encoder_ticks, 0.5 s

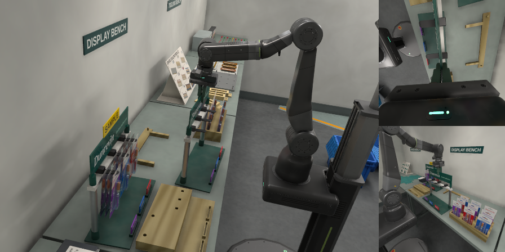R joints -5 19 81 0 79 -82, 507 -27 334, 0 -1 -100, 100 -5 0, 3. Torso joints 524. Base. Camera 333 1250 880, 14 -87 -47, -97 -21 10
1991,2269,2972,2044,2948,1116,3,524,0,0,2048

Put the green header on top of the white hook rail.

1991,2276,2991,2044,2922,1116,30,524,0,0,2048
